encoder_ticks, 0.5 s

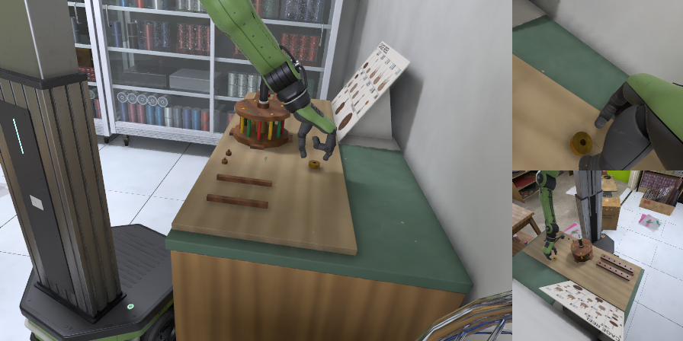R joints -23 42 57 -27 89, 201 -609 796, 0 -1 -100, 34 -94 1, 25, tips 15 19 125, 15 74 126, 7 43 75, -10 40 66. Torso joints 902. Base. Camera -583 -832 1169, 79 39 -48, 47 -88 7
1787,2521,2699,1737,3063,25,15,19,125,15,74,126,7,43,75,-10,40,66,902,0,0,2048

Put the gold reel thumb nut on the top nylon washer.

1790,2521,2693,1742,3063,25,15,18,125,15,74,126,7,43,75,-10,40,67,902,0,0,2048
